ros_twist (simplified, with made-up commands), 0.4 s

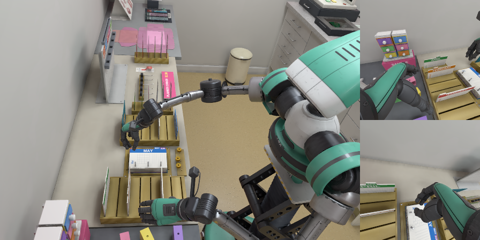R 631 -193 131, -3 21 -98, 77 -62 -15, 13, tips 15 33 124, 23 61 126, 6 61 125, -10 40 66, -22 39 60. L 547 114 171, 1 -56 -83, -100 0 -1, 96, tips 15 12 123, 21 -106 124, 4 -106 125, -13 -107 122, -28 -104 102. Base. Camera 640 632 1001, -18 -73 -65, -98 16 9

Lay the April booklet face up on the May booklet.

right_twist: {linear: {x: 0.137, y: 0.183, z: -0.001}, angular: {x: -0.28, y: -0.24, z: 0.64}}
right_gripper: {position: 0.013}
right_thumb: {thumb_x: 0.000, thumb_y: 0.000, thumb_z: 0.000}
right_index: {index_x: 0.000, index_y: 0.000, index_z: 0.000}
right_middle: {middle_x: 0.000, middle_y: 0.000, middle_z: 0.000}
right_ring: {ring_x: 0.000, ring_y: 0.000, ring_z: 0.000}
right_little: {little_x: 0.000, little_y: 0.000, little_z: 0.000}
left_twist: {linear: {x: 0.000, y: 0.000, z: 0.000}, angular: {x: 0.00, y: 0.00, z: 0.00}}
left_gripper: {position: 0.096}
left_thumb: {thumb_x: 0.000, thumb_y: 0.000, thumb_z: 0.000}
left_index: {index_x: 0.000, index_y: 0.000, index_z: 0.000}
left_middle: {middle_x: 0.000, middle_y: 0.000, middle_z: 0.000}
left_ring: {ring_x: 0.000, ring_y: 0.000, ring_z: 0.000}
left_little: {little_x: 0.000, little_y: 0.000, little_z: 0.000}
cmd_vel: {linear: {x: 0.000, y: 0.000}, angular: {z: 0.000}}
